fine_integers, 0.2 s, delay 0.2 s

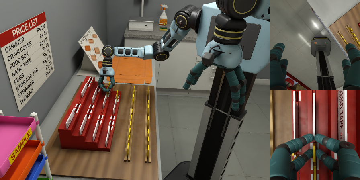R 329 -545 116, 30 25 -92, 64 -77 0, 0, tips 19 -10 129, 19 7 128, -19 7 131, -19 -10 131. L 539 133 492, 0 0 -100, 0 -100 0, 112, tips 19 66 131, 19 -66 131, -19 -66 131, -19 66 131. Base. Camera 1027 304 774, -64 -57 -51, -68 73 4
32898,-54496,11607,-27721,-10058,-5716,28,1858,-969,12885,1857,679,12753,-1857,693,13060,-1857,-1020,13077,53870,13325,49157,-31402,3,26,11170,1857,6610,13105,1857,-6606,13105,-1857,-6607,13105,-1857,6613,13102,0,0,0

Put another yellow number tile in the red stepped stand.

32839,-54456,10970,-27724,-10062,-5702,0,1858,1642,11104,1857,-2810,9834,-1857,-3323,9526,-1857,3110,9642,53871,13336,49161,-31406,2,38,11170,1857,6609,13105,1857,-6606,13105,-1857,-6607,13105,-1857,6613,13102,-23,4,-2
